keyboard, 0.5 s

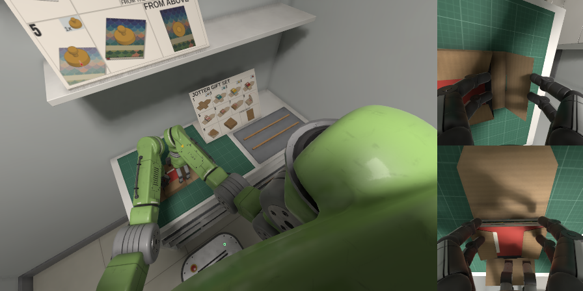R -202 757 368, -14 98 -11, 60 0 -80, 96, tips 18 -56 146, 18 56 147, -18 56 147, -18 -56 147. L -300 739 276, -21 94 -25, -75 -32 -57, 62, tips 18 39 141, 18 -39 140, -18 -39 140, -18 39 140. Base. Camera 1649, 0 82 57, 100 0 0

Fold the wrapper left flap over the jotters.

R> w1 x1 L> a25 r13 s15 i4 e14 l5 z48 thumb 0 23 5 index 0 -23 5 middle 0 -24 5 ring 0 38 9
